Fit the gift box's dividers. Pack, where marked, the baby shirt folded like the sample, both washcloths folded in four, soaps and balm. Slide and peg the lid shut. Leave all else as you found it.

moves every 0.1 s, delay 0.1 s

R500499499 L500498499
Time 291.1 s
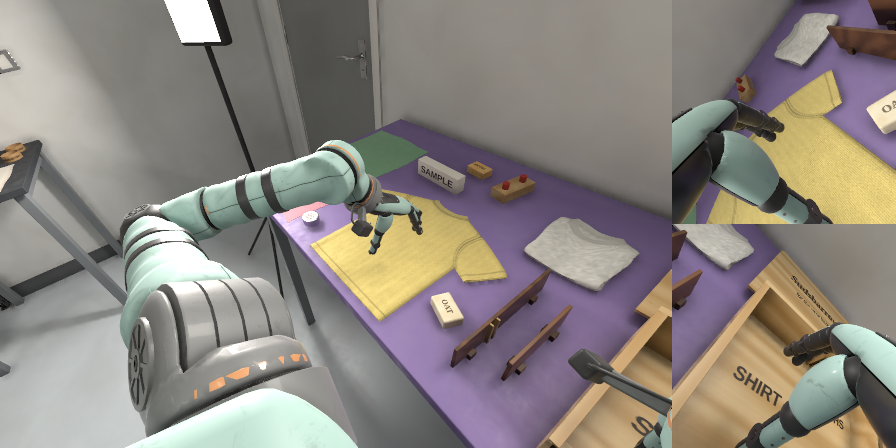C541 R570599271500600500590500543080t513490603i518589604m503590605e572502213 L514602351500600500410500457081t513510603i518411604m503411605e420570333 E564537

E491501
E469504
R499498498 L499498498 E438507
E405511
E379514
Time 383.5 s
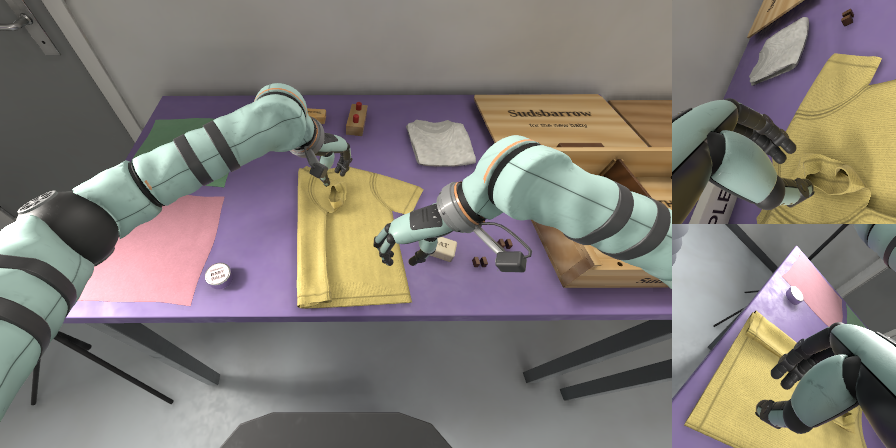C554 R525603307500600500401500514022t513522604i518557605m503557605e611574275 L498609358501600500433501426027t513481605i518441605m503441605e422572298 E500545

R516493502500501500500 L483503499500485500500
R516493502500502500500 L487507499500485501500
R516494501e508497491 L490510499500485500500
R516493502501502500500 L490511499500485500500
R516493502 L491512498500485500500
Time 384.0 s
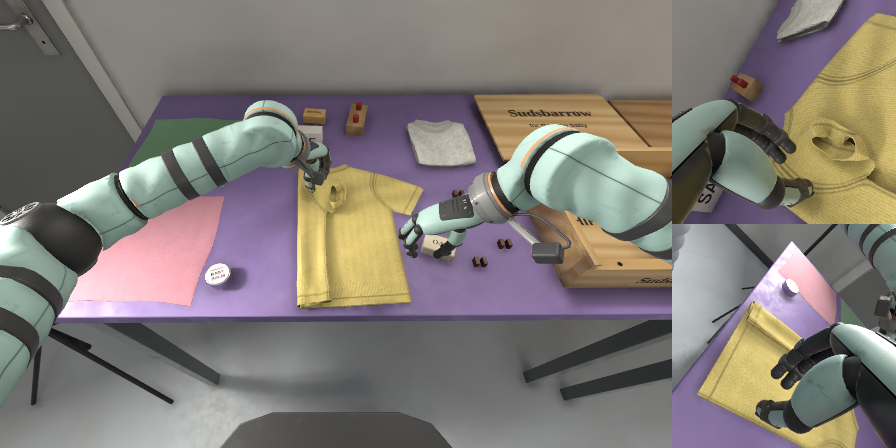C554 R535599309500600500402500517022t513522604i518557605m503557605e618570268 L489614358500600500459500409027t513481605i518441605m503441605e417575296 E500545

R516493502500501499500 L493513498500486500500
R516494502500502499500 L499514499500490500500
R515493502500502500500 L506515499500495500500
R515493502500502500500 L513511498
R515494503 L518506498
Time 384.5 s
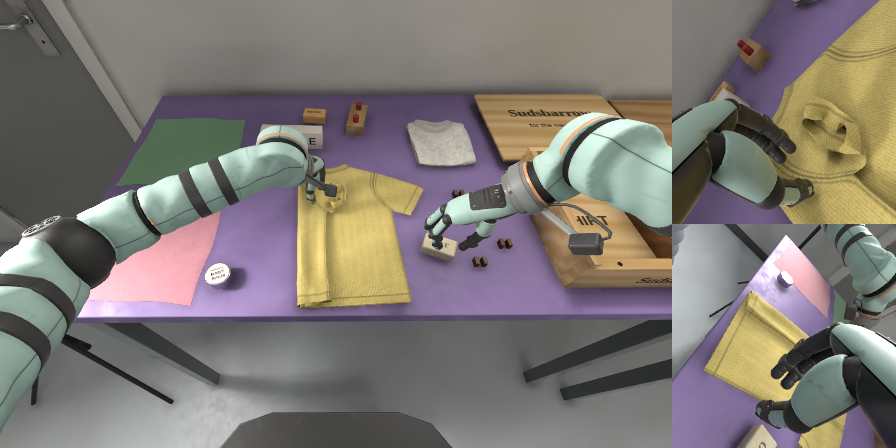C554 R545596310500600501402500520022t513522604i518557605m503557605e623565263 L490622358501600500474500403027t513481605i518441605m503441605e421580295 E500545

R514495507500502500500 L519501498
R513497510500502500500 L519499498
R511498512500502500500 L520499498
R510498513500502499500 L520499498500500500500
R510498513500502499500 L520499498
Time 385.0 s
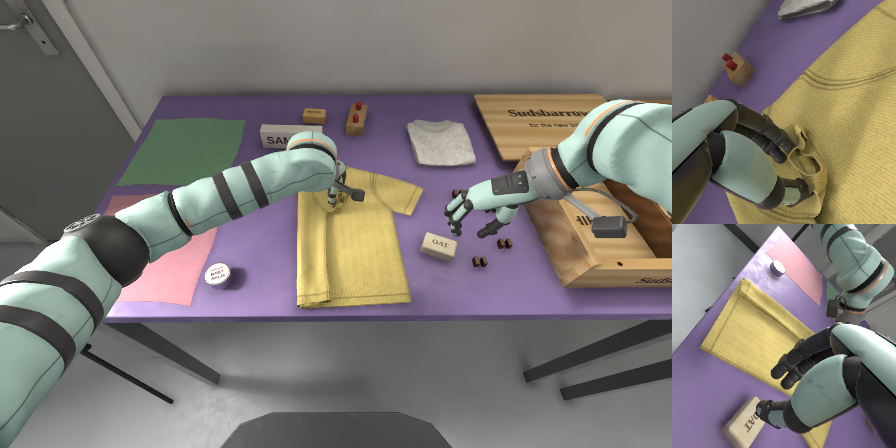C554 R552595317500600500403500524022t513522604i518557605m503557605e624564261 L502623357500600500474500403027t513481605i518441605m503441605e430580297 E500545

R510499512500503500500 L520499497
R509499512501503500500 L519499498
R509498512 L519498498
R510498513500502500500 L519497497500501500500
R510498513500503500500 L518495495500502500500e515494503
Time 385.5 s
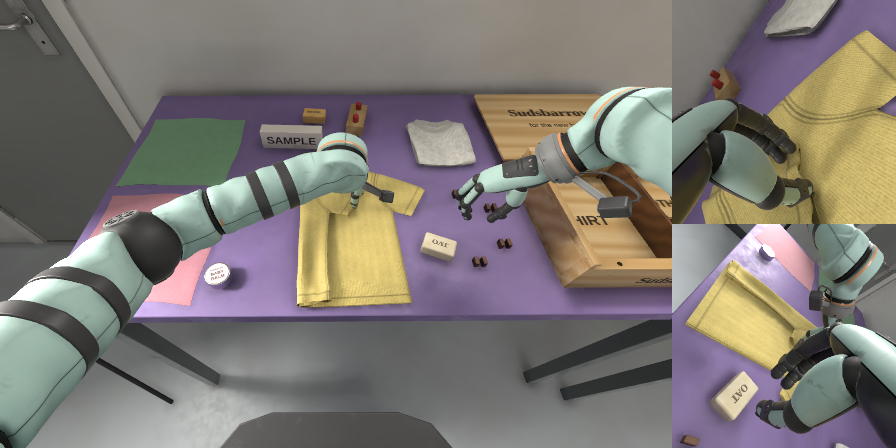C554 R558595324500600500404500528022t513522604i518557605m503557605e623564262 L513623356500600500474500404027t513481605i518441605m503441605e441580298 E500545

R510498512 L513489492500505500500
R510498512501502499500 L507484490500509500500
R509498513501503499500 L504481489500510499500
R509498512 L503481489500510499500
R509498511500502500500 L503483490500509500500
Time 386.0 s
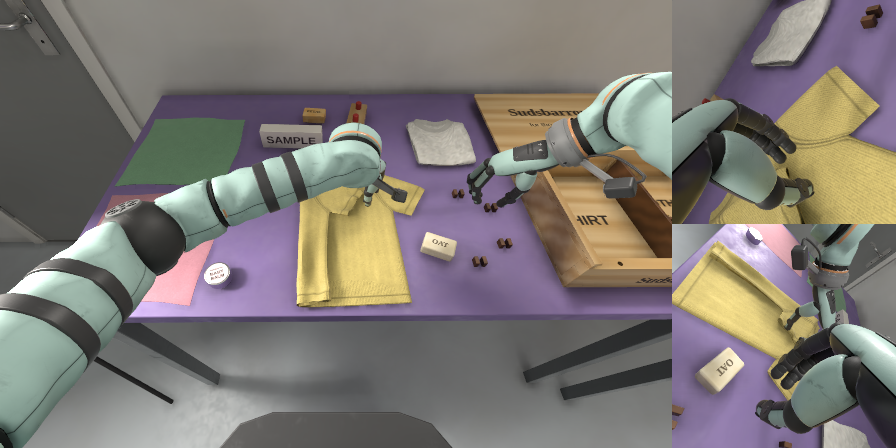C554 R564595332500600501405500532022t513522604i518557605m503557605e622563264 L518615351500600500459500409027t513481605i518441605m503441605e440576299 E500545

R508498510500502500500 L503485491500508500500
R506498508 L503487492500506500500
R504498505500501500500 L502490494500504500500
L500495496500502500500
hold
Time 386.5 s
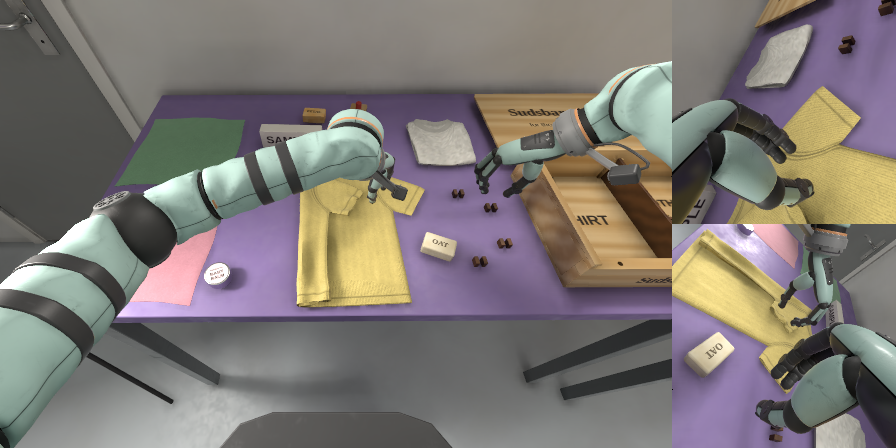C554 R567595336500600500406500534022t513522604i518557605m503557605e621563266 L520610348500600500451500413027t513481605i518441605m503441605e439574300 E500545

R499499499
L499498499
hold
R499498499
hold
hold
R499498499
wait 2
R497500504 L499498494500503500500t500497499i500501500
R496502509 L499498488500507500500t501491498i500505499m500502499
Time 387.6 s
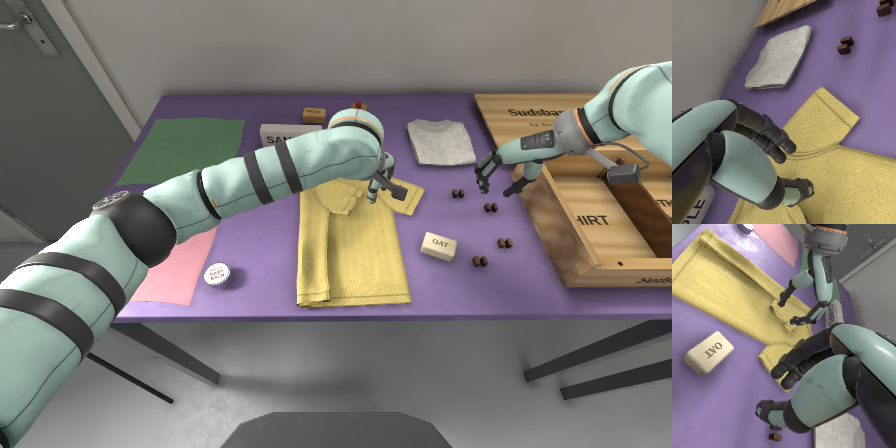C554 R567595336500600500406500534022t513522604i518557605m503557605e621564267 L520610348500600500450500413027t513481605i518441605m503441605e438574300 E500545

R495503514 L500497483500511500500t500497500i500501500m500501500
R494505518 L501497477500513499500t501492498i500505499m500503499
R493507521 L501497473500515499500t499503501i500499501m500501501
R492508523501500499500 L500497471500517500500
R492508524 L501497470499518500500
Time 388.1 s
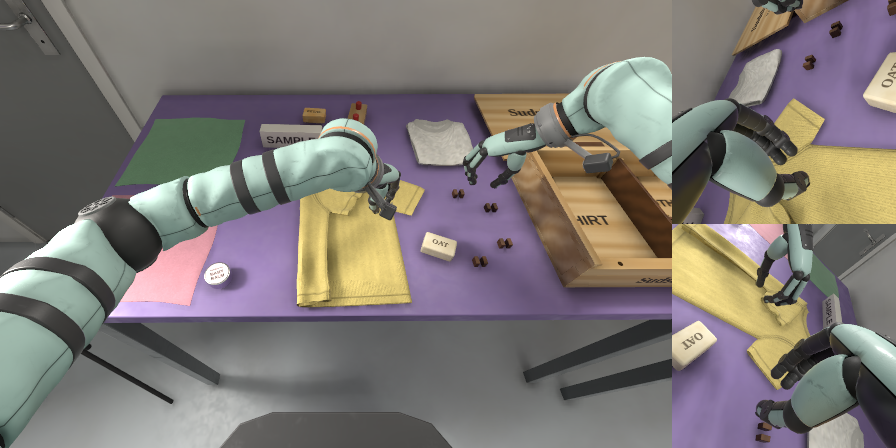C554 R565599345500600499406500534022t513522604i518557605m503557605e615566273 L520609338500600501433501425017t513474603i518445605m503444605e434576299 E500545

R491508523 L501496470499518500500i500499500
R486510518 L501496470500518500500t500501500
R481512512 L501496470500518500500
R477512508 L501496469499518500500
R475512505 L502498470499518500500
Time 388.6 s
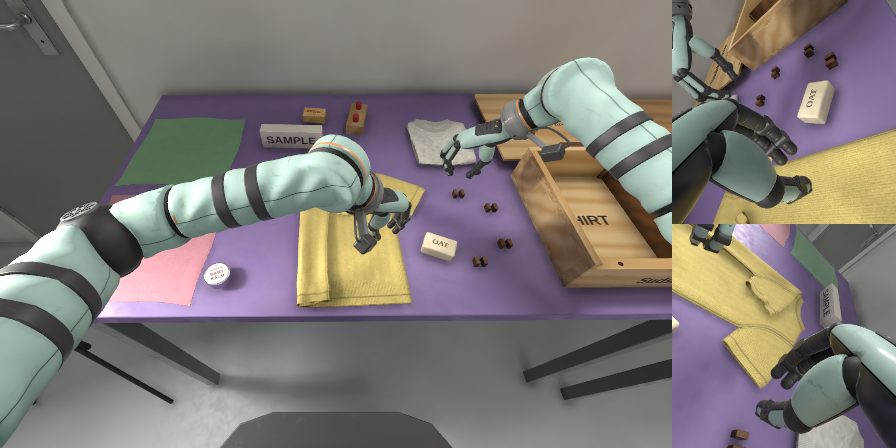C554 R557606357500600500406500534022t513522604i518557605m503557605e603571284 L521608320500600500410500456022t513478604i518443605m503443606e428577298 E500545

R475512503 L503501472500518500500
R475513502 L505505473500518500500
R476514503 L508512475499517500500
R478515503 L510518478499516500500
R484517501 L509521484500512500500
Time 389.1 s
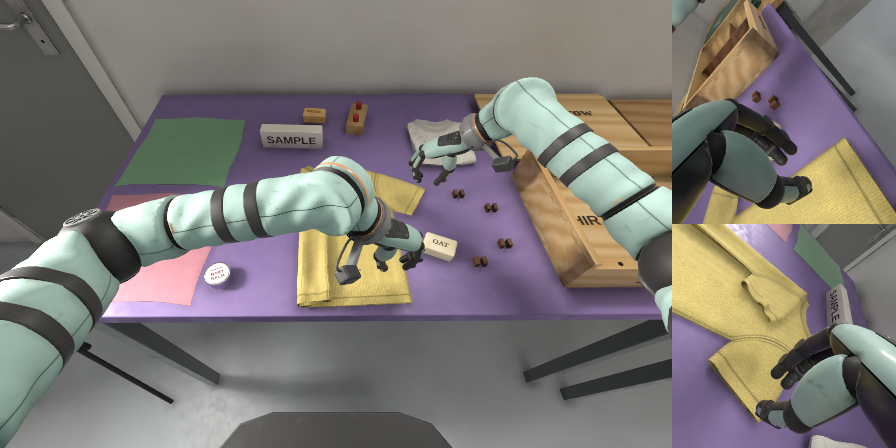C554 R544614359501600500406501534022t513522604i518557605m503557605e595576288 L525612306500600500401500488022t513478604i518443605m503443606e430581296 E500545

R491518499 L505522491500506500500
R495515499 L502518496500502500500
R497510499 L500513498500501500500
R498505499 L500506499
L500501499
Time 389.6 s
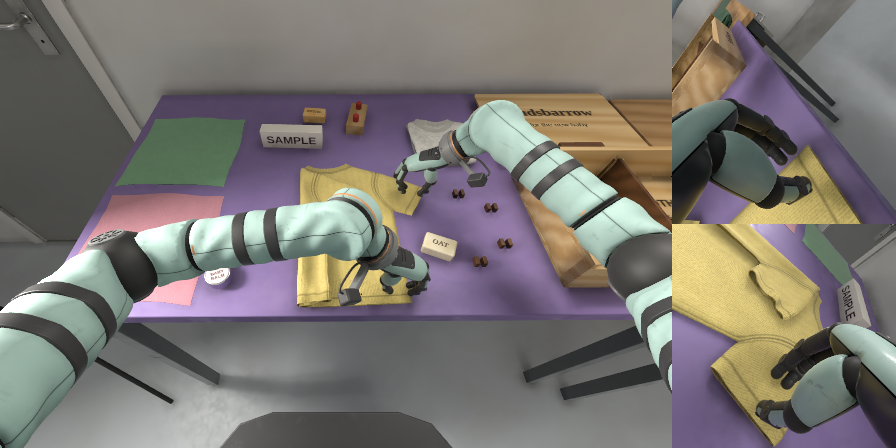C554 R540623360500600500406500534022t513522604i518557605m503557605e592580288 L527623303500600500400500497022t513478604i518443605m503443606e432586293 E500545

hold
hold
R500499498 L499499499
R500503498 L500503499
R500507499 L501505499
R500506499 L500501500
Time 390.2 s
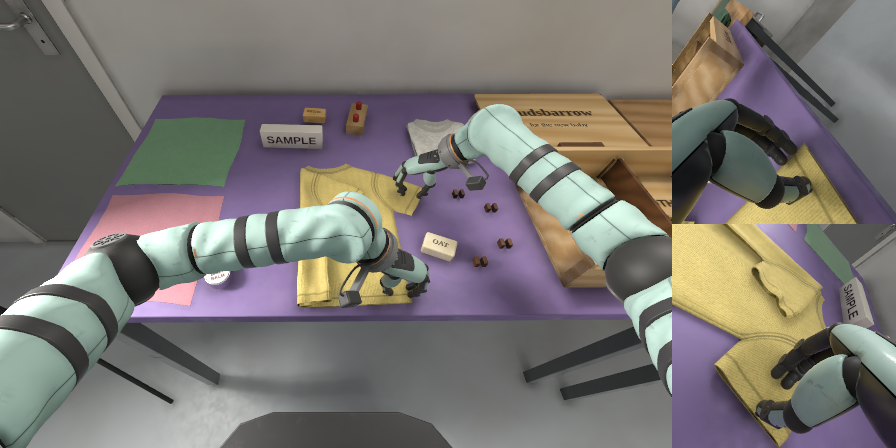C554 R540625360500600500406500534022t513522604i518557605m503557605e592581287 L527624303500600500400500497022t513478604i518443605m503443606e432587293 E500545

R500503499
L499499499
Rt500502500i500499500 L500501499
Rt500506499i500496499m500498499 L500501500
Rt501510498i500494499m500497499
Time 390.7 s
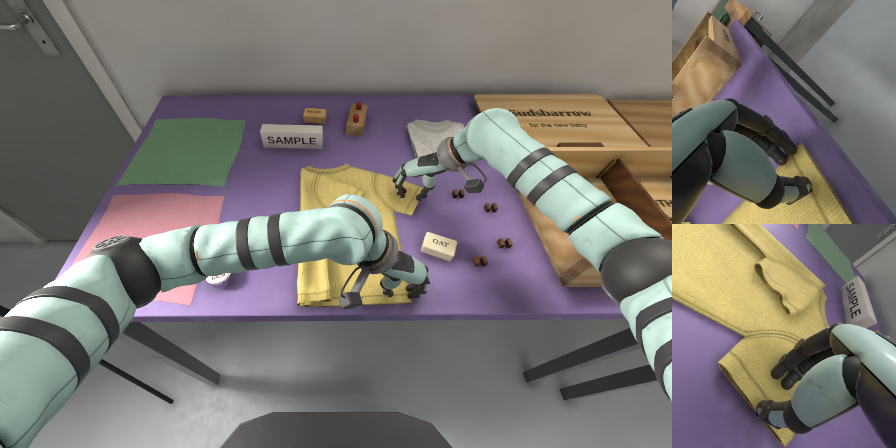C554 R541625360500600501406500534022t513522604i518556605m503556605e592581288 L528625303500600500400500497022t513478604i518443605m503443606e433587293 E500545

hold
Rt501505499
Rt500500501i500499500
Rt500497501i500501501m500500501
Rt500499501i500500501m500499501 Lt500497500i500503500m500503500
R499501499t500507498i500495499m500496500 L499501499t500495500i500506500m500506500
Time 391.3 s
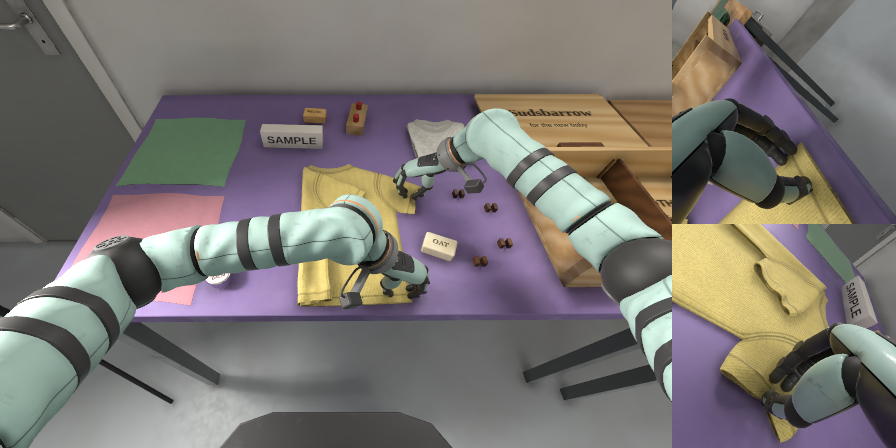C554 R541625360500600501406500534009t514530603i518551604m503553604e592581288 L528625303500600500400500497022t513478604i518443605m503444606e433587293 E500545

R498502500t502517493i499488496m500493498 L497501499
R497502500t502520491i499486494m500492497 L496501500t500495500i500506500m500506500
R497501500m500494498 L497501500t500496500i500506500m500506500
R496501500t502517492i500488495 L497501499t500496500i500506500m500505500
R496501500m501496499 L496501499t500496500i500506500m500506500
